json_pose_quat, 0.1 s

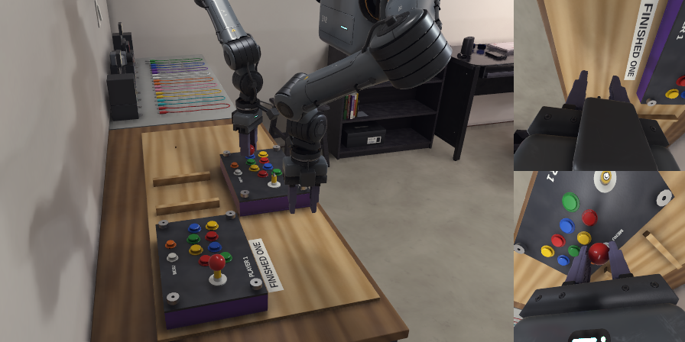R 321 -35 147, 0 0 -100, 65 76 0, 33. L 268 298 142, 0 0 -100, 99 -16 0, 40. Base. Camera 597 1168 720, -22 -86 -46, -97 25 0
{"right": {"position": [0.321, -0.035, 0.147], "rotation": [0.001, -0.345, -0.939, 0.001], "gripper": 0.033}, "left": {"position": [0.268, 0.298, 0.142], "rotation": [0.001, 0.762, 0.647, 0.002], "gripper": 0.040}, "base": [0.000, 0.000, 0.000]}

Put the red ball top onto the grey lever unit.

{"right": {"position": [0.287, 0.015, 0.160], "rotation": [0.000, -0.207, -0.978, 0.000], "gripper": 0.028}}
